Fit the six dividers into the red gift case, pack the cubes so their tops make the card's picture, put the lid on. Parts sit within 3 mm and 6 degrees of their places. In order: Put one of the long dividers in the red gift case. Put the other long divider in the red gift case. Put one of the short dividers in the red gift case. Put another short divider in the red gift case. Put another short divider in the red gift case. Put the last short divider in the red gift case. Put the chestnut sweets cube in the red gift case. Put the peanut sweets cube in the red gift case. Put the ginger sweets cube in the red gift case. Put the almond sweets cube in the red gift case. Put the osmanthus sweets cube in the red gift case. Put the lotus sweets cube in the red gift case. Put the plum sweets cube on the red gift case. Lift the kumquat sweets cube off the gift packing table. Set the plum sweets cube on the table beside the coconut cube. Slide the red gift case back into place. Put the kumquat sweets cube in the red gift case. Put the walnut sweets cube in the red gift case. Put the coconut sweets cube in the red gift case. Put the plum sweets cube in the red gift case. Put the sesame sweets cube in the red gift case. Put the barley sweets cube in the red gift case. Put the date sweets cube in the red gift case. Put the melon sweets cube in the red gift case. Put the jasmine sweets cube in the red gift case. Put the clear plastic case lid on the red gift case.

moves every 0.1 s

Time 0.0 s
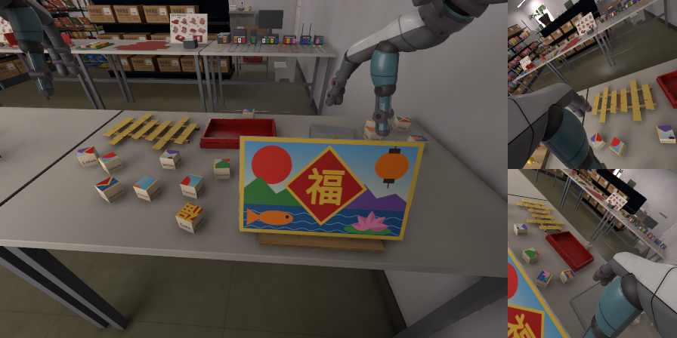C539 R550544347501600500467500594119t521486652i530630654m506630655e636451246 L400532362500600499532499405119t522514652i530370654m506370654e354533252

hold
R500497500e506504502 L500497500e502503503
R500491499e515508505 L500491499e505506507
R500484499e521508508 L501483499e509505509
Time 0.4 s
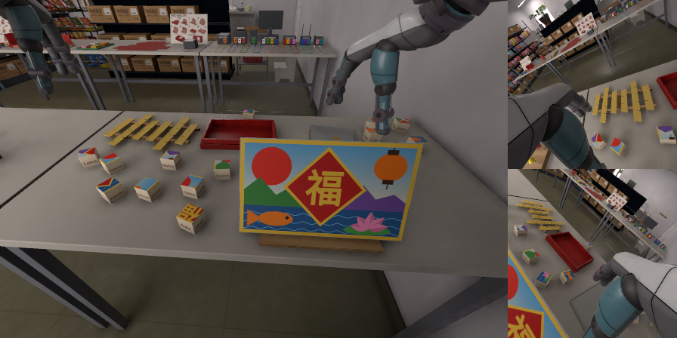C539 R550543348501600500467500594119t521486652i530630654m506630655e638454247 L400532362500600499532499405119t522514652i530370654m506370654e355535254

R501477499e521504509 L501476499e511499510
R501472500e519501508 L501471500e513494511
R503501501 L504498500e497493496
Le493482490
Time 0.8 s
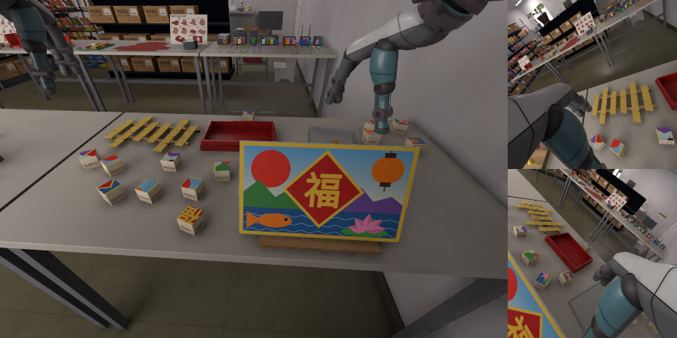C539 R550543348501600500467500594119t521486652i530630654m506630655e641457248 L400532363500600499532499405119t522514652i530370654m506370654e357540257

hold
hold
hold
Re496496498
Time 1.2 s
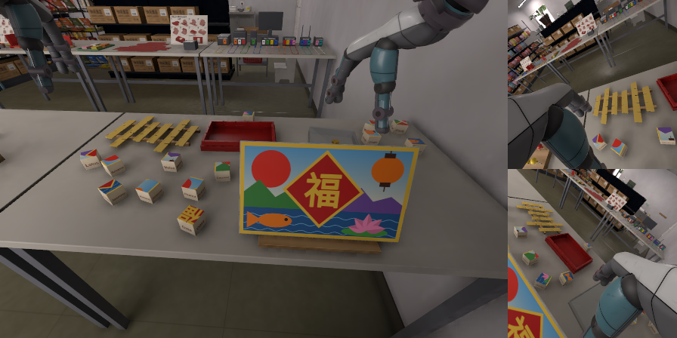C539 R550543348501600500467500594119t521486652i530630654m506630655e641457249 L400532363500600499532499405119t522514652i530370654m506370654e356538256

Re492490496 L501499500
Re488487494
Re489488495
hold
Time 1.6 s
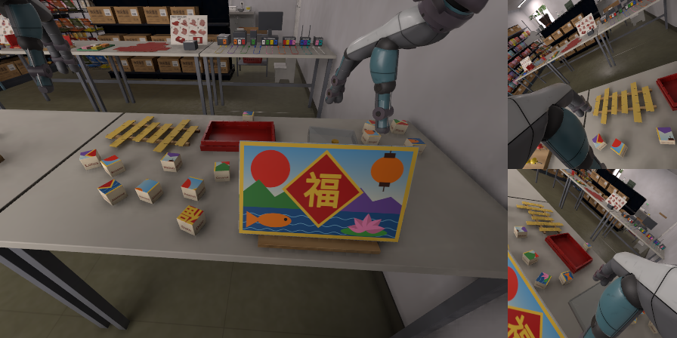C539 R550543348501600500467500594119t521486652i530630654m506630655e637453247 L400531363500600499532499405119t522514652i530370654m506370654e356538256

hold
hold
hold
B501501500
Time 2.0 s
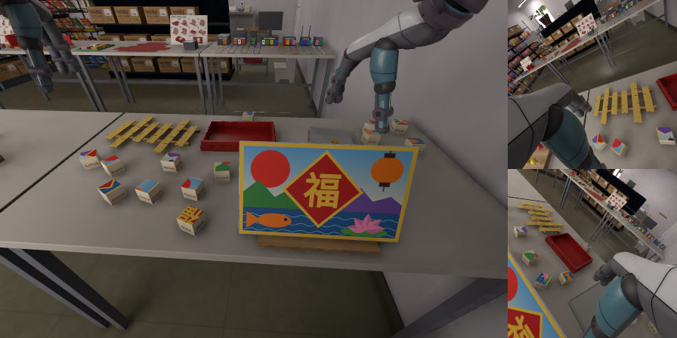C539 R550543348501600500467500594119t521486652i530630654m506630655e636452247 L400531363500600499532499405119t522514652i530370654m506370654e355538256

B505504499
B511508497
B517514495
B524519493
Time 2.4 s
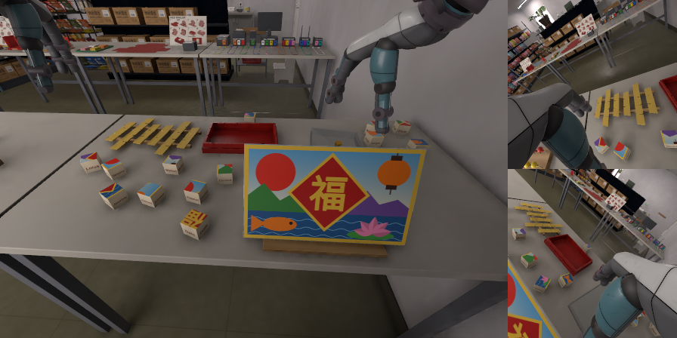C539 R550543348500600500467500594119t521486652i530630654m506630655e637452246 L400531363499600499532500405119t522514652i530370654m506370654e356538255

B530524491
B536528490
B540531489
B544534488
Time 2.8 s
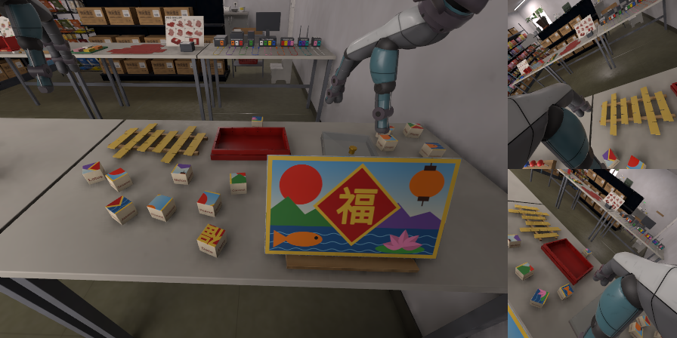C539 R550543348501600500467500594119t521486652i530630654m506630655e638452246 L400531363499600499532500405119t522514652i530370654m506370654e357538254

B547536486
B549538486
B551539486
B551540486
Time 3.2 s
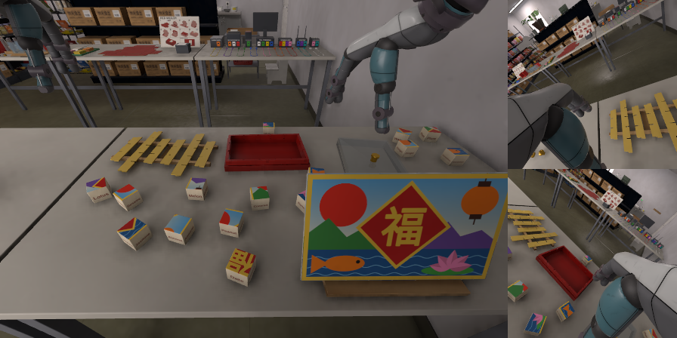C539 R550543348501600500467500594119t521486652i530630654m506630655e636452247 L400531363500600499532499405119t522514652i530370654m506370654e356538256

B550539486
B548537486
B545535487
B542533488
